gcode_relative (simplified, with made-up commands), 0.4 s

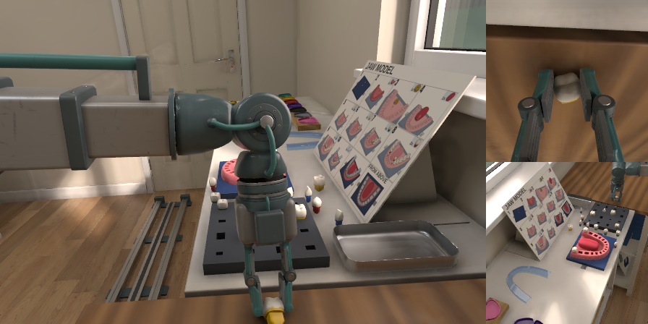R 94 -594 21, -26 -2 -97, 10 -100 -1, 25. Base. Camera -227 -573 338, 93 1 -36, -1 -100 -6

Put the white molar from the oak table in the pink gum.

G91 G1 X53.0 Y-0.1 Z44.4 A-5.1 B-10.6 C-3.9 S0.0
